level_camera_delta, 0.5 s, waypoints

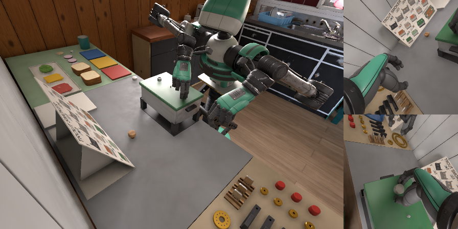R 86 454 684, 0 100 0, -10 0 -100, 40, tips 15 19 125, 24 74 125, 7 74 125, -10 40 66, -21 40 59. L 196 407 455, 0 100 0, 94 0 33, 45, tips 15 -17 124, 24 -77 125, 6 -76 126, -10 -40 66, -21 -39 60. Base. Camera 638, 5 65 76, 100 -7 0

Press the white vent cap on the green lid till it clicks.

R499500500500500500490t500505500i500495500m499495500r500501499l500500500 L500500500500500500499t500500500i500499500m500500500r500500500l500500500 B500500500
